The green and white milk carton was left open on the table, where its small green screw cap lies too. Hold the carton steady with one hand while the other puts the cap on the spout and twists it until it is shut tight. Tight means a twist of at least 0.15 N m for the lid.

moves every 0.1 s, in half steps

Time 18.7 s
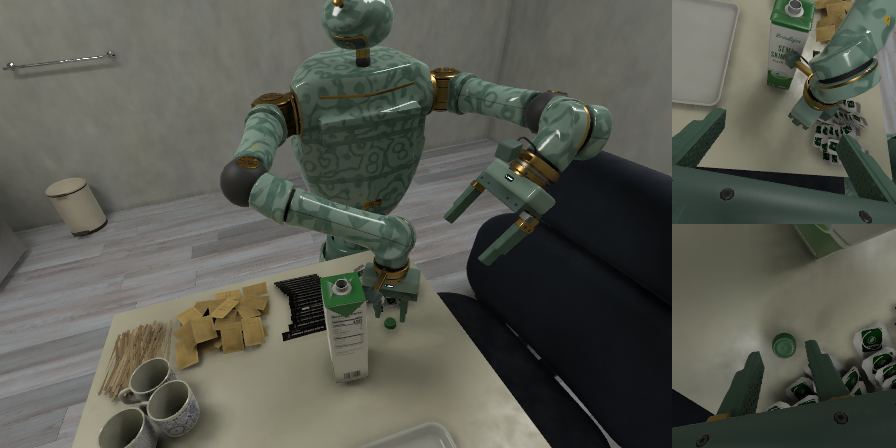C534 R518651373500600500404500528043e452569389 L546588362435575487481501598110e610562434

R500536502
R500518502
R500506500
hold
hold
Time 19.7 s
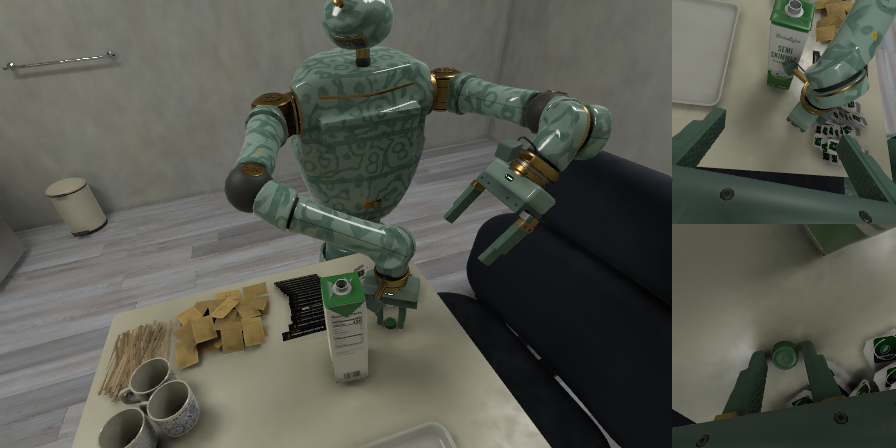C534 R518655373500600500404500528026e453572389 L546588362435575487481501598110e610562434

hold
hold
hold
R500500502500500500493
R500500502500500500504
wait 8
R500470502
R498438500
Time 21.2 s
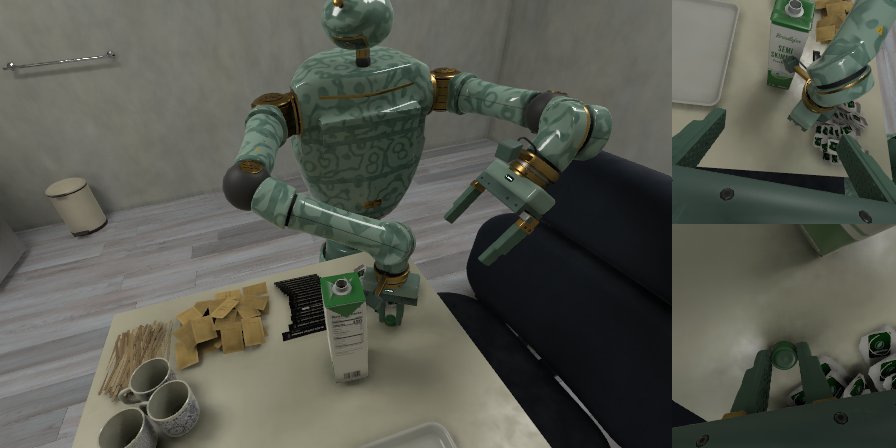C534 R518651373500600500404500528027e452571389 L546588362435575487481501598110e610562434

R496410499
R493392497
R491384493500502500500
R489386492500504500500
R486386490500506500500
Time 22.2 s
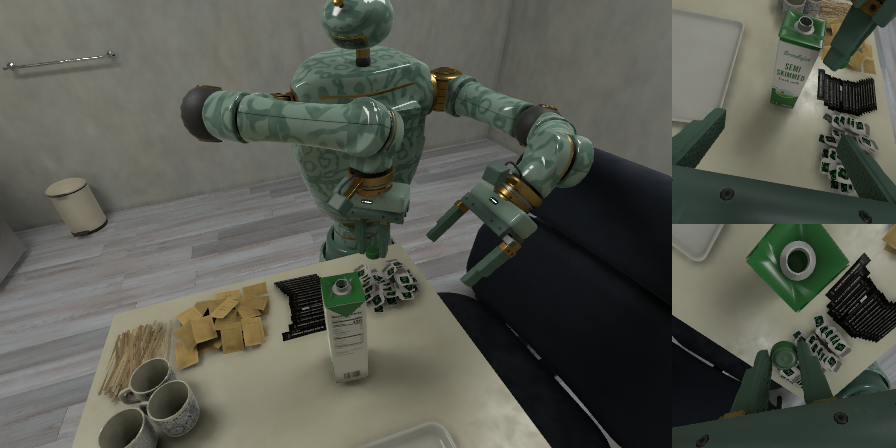C534 R509596364501600500407501536027e442538394 L538593357430569483478501598110e604569432

R441446440500508502500 L419560459494488527500
R438468438500506500500 L421564469494488527500
R448486447500504500500 L421570485494490527500
R460496461 L425568501494490525500
R479498479498502502500 L445556512494492517500
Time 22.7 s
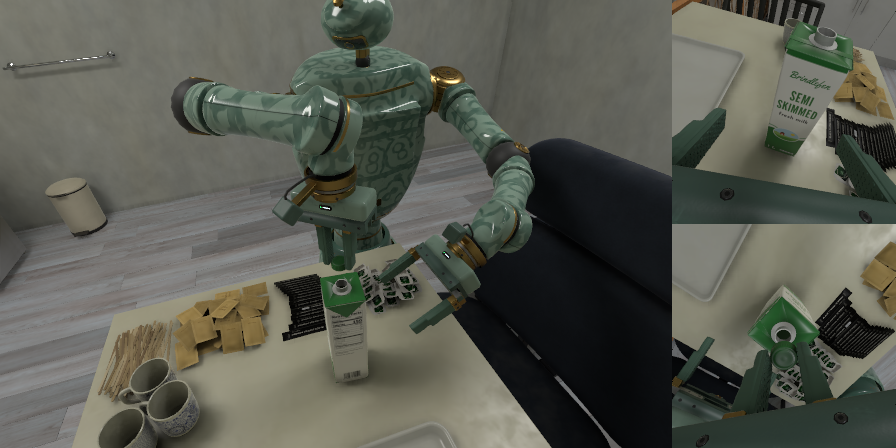C534 R494588349500600500409500541027e438535396 L517612350417549473469500595110e592588431

L466538517497496509500
L484520515499500504500
hold
hold
hold
R500504502 L482506499
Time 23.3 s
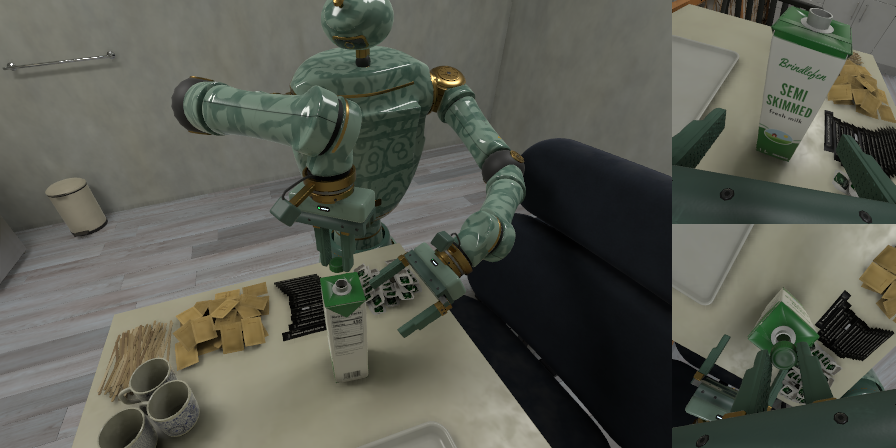C534 R493588348500600500409500541027e439535396 L512617352416545471467500595110e591594433

R503510504 L463514495500502498500
R503518504 L448518493500506498500
R503520504500500498500 L442518490
R502520502 L439518487500502500500
R500520502 L443514486498500500484
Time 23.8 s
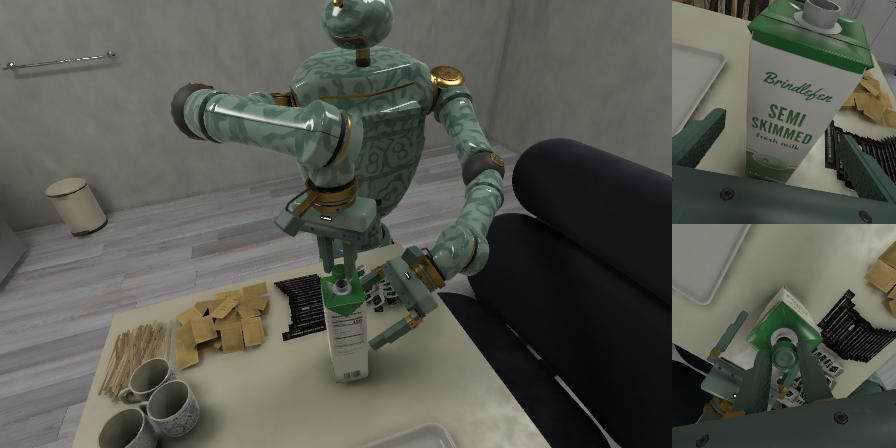C534 R494592348500600500409500541027e438537395 L499622350415546474470500596110e576593430

R500516502 L456508488
R500510502 L473504492500500500475
L487500496
R500500502 L496500499
hold
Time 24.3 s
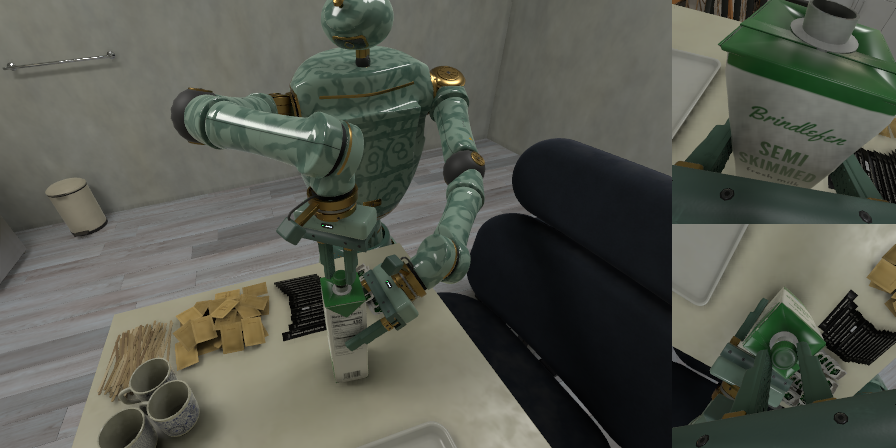C534 R494595349500600500409501541027e437539395 L492623348415545474471500596077e566590428

hold
L500498502500500498487
hold
L500498500
hold
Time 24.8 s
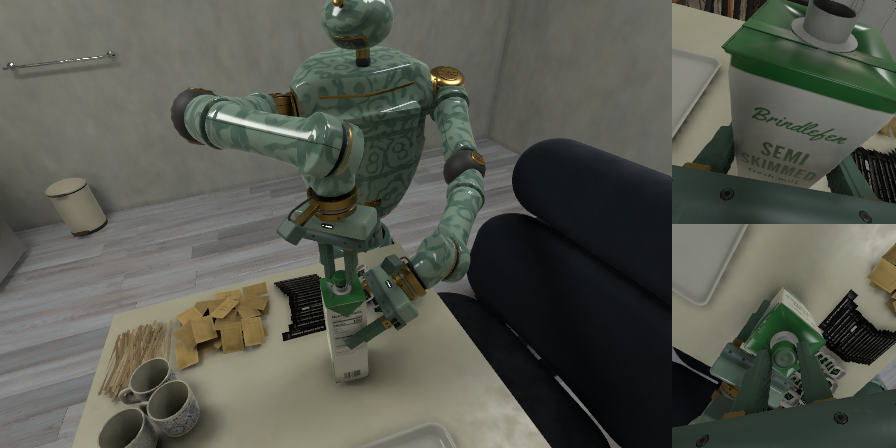C534 R494595349500600500409501541027e437539395 L492623348415546474471500596070e567590428

L500498500498500500493
L500498500498500500504
hold
hold
hold
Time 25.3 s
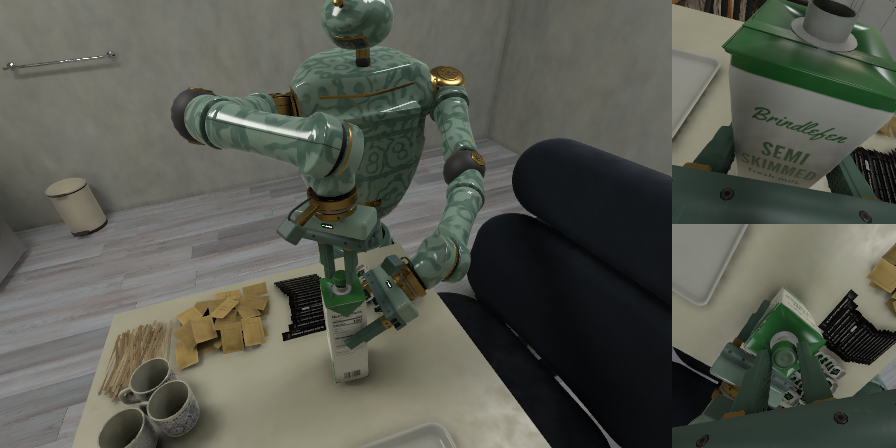C534 R494595349500600500409501541027e437539395 L492623348415546474471500596069e567590428

hold
L498498500500498500507
hold
hold
L500498500
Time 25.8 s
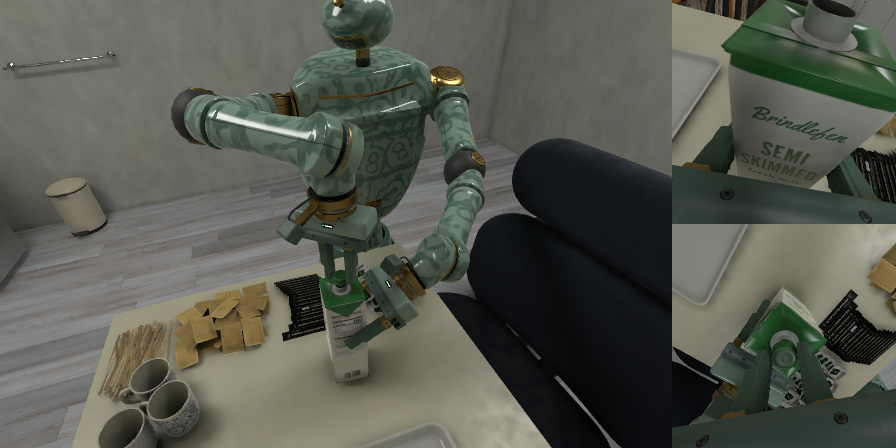C534 R494595349500600500409501541027e437539395 L492623348415546474470500595070e567591429

hold
hold
R500504500
R498510500
R498510500
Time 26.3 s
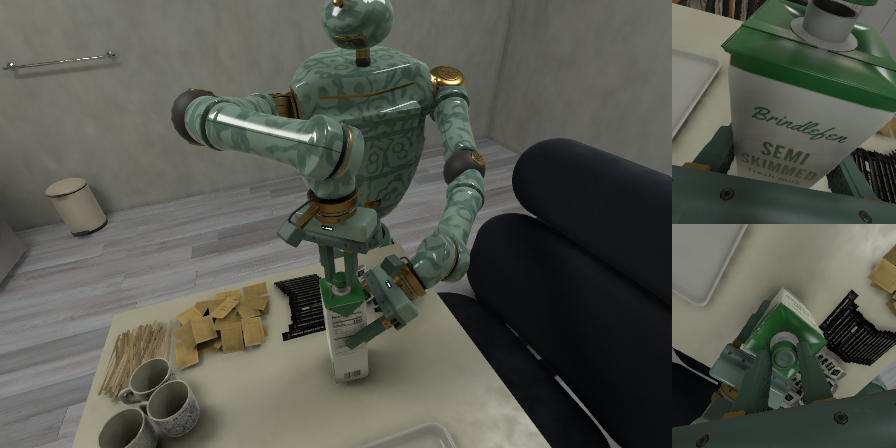C534 R494596348500600500409500541027e437539395 L492623348415546474470500595070e567590428

R498508500
R500506502
R500504502
hold
hold
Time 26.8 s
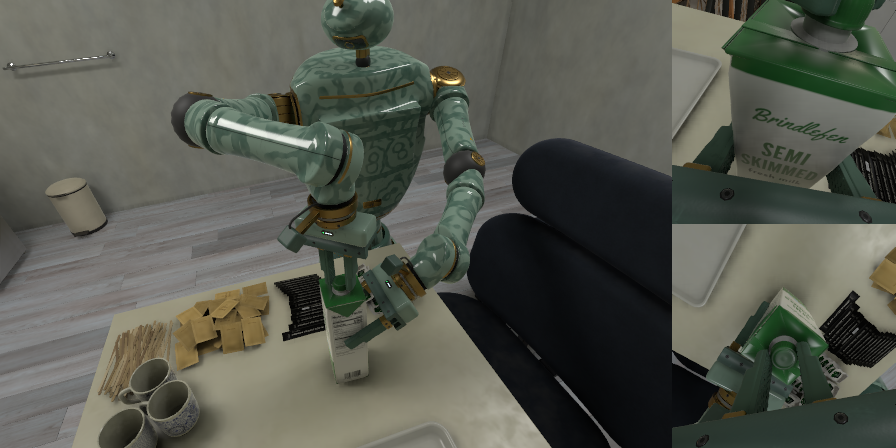C534 R494598348500600500409500541027e437540394 L492623348415546474470500595070e567590428

hold
R500500502500514500500
R500500502502538500500
R500500502502564498500
R500500502500586498500
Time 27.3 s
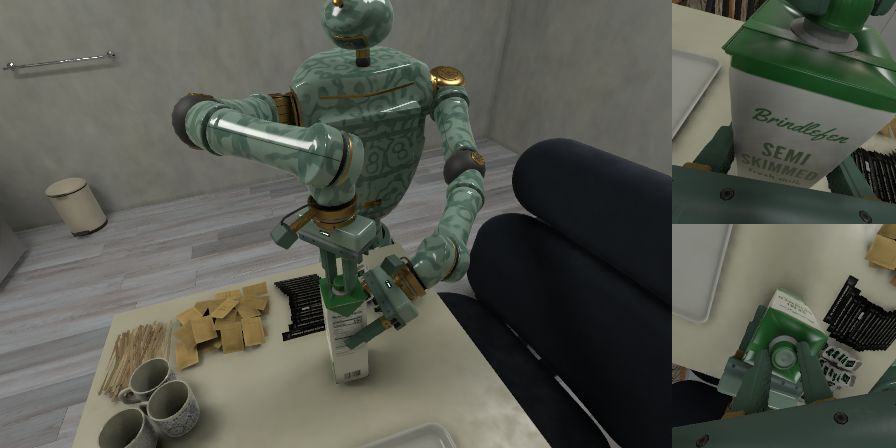C534 R494598348501600500424500565027e437541394 L492623348415546474470500595070e567590428

R500498502500598500500
R501500504500602498500
R501500504500602498500
R501500504500602498500
R500500502500602498500 L500498500500500500500
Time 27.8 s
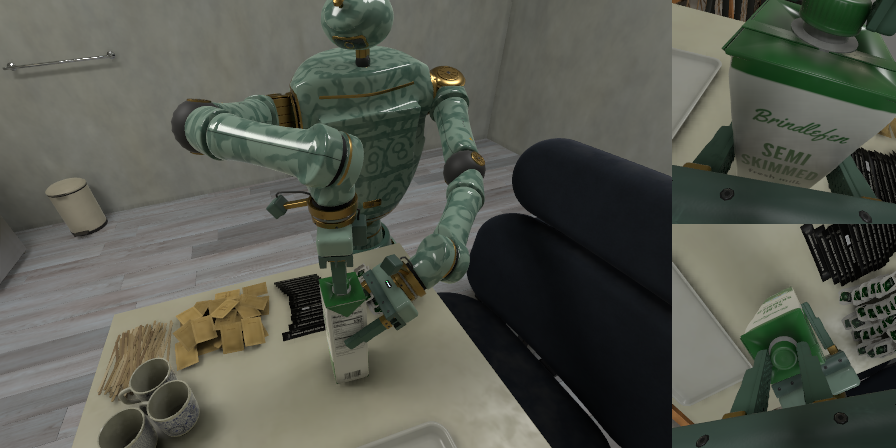C534 R494599349500600500508500600027e436543394 L492623348415546474470500595070e567590428

R500502502500604498500
R502502502500602498500
R502502502500602498500
R502502502500604498500
R502502502500604498500
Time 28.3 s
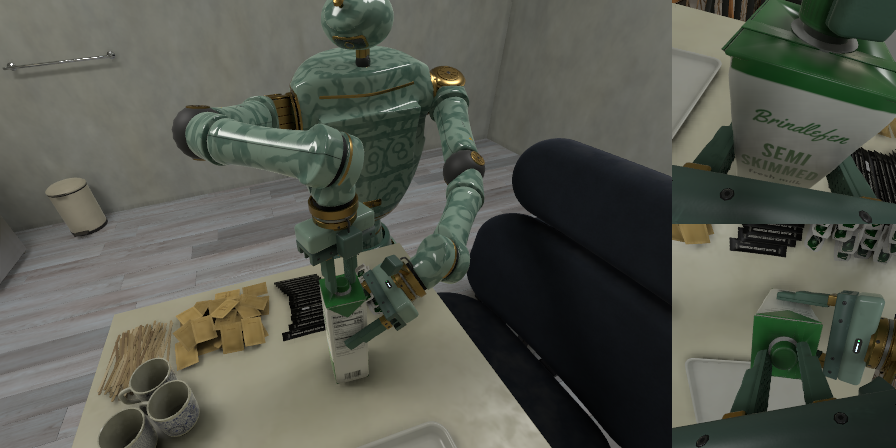C534 R494599349500600500582500557027e436545393 L492623347415546474470500596069e566590428

R502502502502604498500
R502504502502602498500
R502502502500602498500
R502502502500602498500
R502502502499602496500
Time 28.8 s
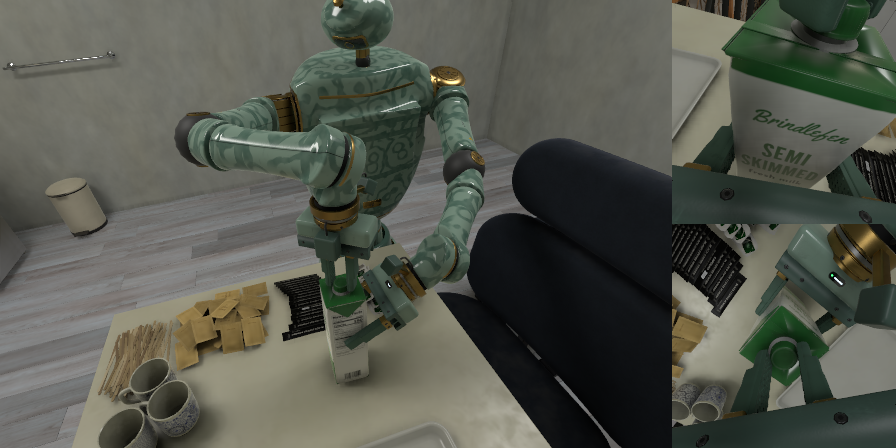C534 R494599349499600500589501455027e437548392 L492623348415546474470500596069e566590428

R502504500499602496500
R502502500499602496500
R502502500499604496500
R502502500500602498500
R500502500500604498500
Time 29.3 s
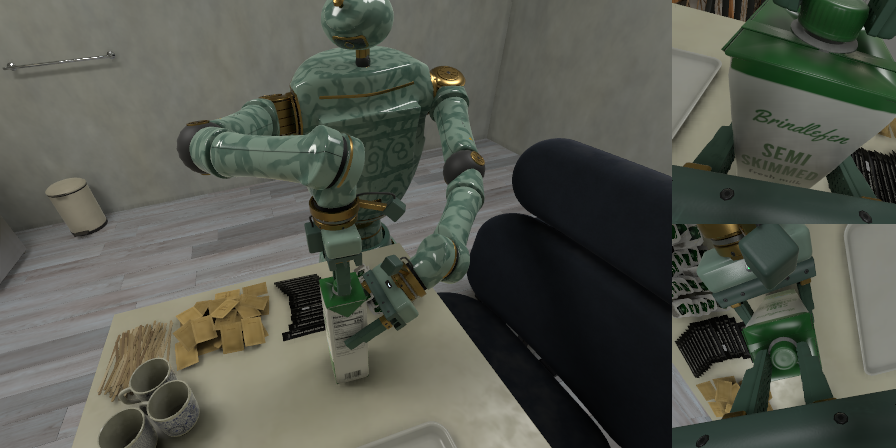C534 R494599349500600501512501401027e437552392 L492623347415546474470500596069e566590428

R500502500498596498500
R500502500498586498500
R500500500500572498500
R500500500500556498500
R500502500498542498500
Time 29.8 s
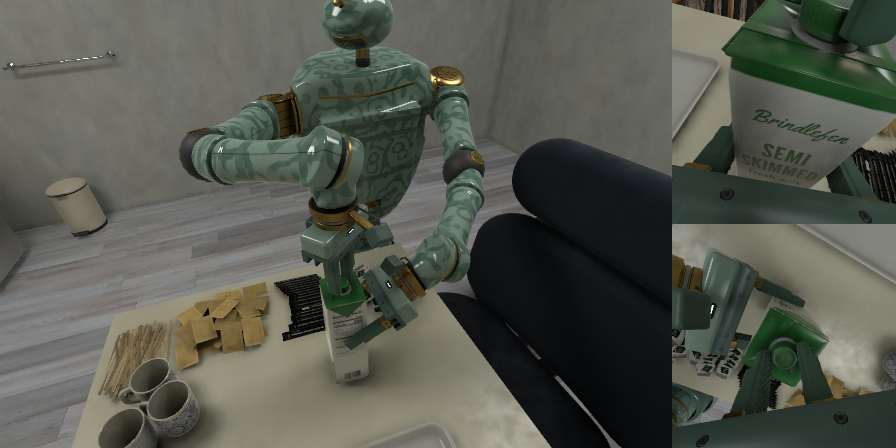C534 R494599349500600501442501419027e437555391 L492623348415546474471500596069e566590428

R500500500498530500500
R500500500500520500500
hold
hold
L500498502500500500500
